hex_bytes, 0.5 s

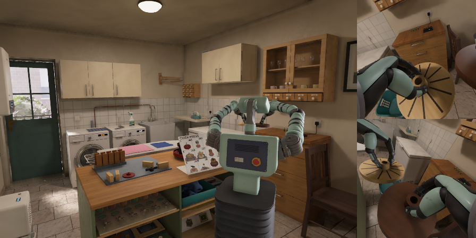R 718 269 1837, -39 91 12, 28 0 96, 26, tips 12 20 104, 16 58 106, 4 58 105. L 609 278 1945, 34 91 -21, -52 0 -85, 22, tips 13 -22 104, 18 -57 105, 3 -58 105. Base. Camera 1474, 0 12 99, 100 1 0

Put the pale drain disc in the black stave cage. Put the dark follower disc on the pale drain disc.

7FE805802800800800DE97EE7F47FF80C8037FC8048148014CF9AB7038EB7FE5F8E6F8008008008008008008078087F37FE802802
